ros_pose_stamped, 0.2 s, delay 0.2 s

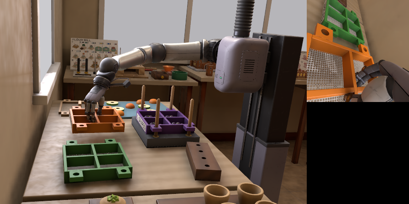R 620 64 59, 0 0 -100, 64 77 0, 18, tips 13 22 104, 19 53 105, 5 53 105, -8 34 49. Base. Camera 686 1181 420, -23 -94 -25, -97 22 7
pose: {position: {x: 0.6197, y: 0.0645, z: 0.0588}, orientation: {x: 0.337, y: 0.941, z: -0.001, w: 0.000}}
gripper: {position: 0.0181}
thumb: {thumb_x: 0.0128, thumb_y: 0.0225, thumb_z: 0.1043}
index: {index_x: 0.0192, index_y: 0.0533, index_z: 0.1054}
middle: {middle_x: 0.0052, middle_y: 0.0531, middle_z: 0.1051}
ring: {ring_x: -0.0080, ring_y: 0.0338, ring_z: 0.0493}
base: {forward: 0.0000, left: 0.0000, turn_left: 0.000}

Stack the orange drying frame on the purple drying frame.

pose: {position: {x: 0.5635, y: 0.0689, z: 0.1579}, orientation: {x: 0.342, y: 0.940, z: -0.001, w: 0.000}}
gripper: {position: 0.0033}
thumb: {thumb_x: 0.0134, thumb_y: 0.0323, thumb_z: 0.1014}
index: {index_x: 0.0188, index_y: 0.0483, index_z: 0.1041}
middle: {middle_x: 0.0047, middle_y: 0.0478, middle_z: 0.1030}
ring: {ring_x: -0.0080, ring_y: 0.0343, ring_z: 0.0483}
base: {forward: -0.0001, left: 0.0000, turn_left: 0.000}
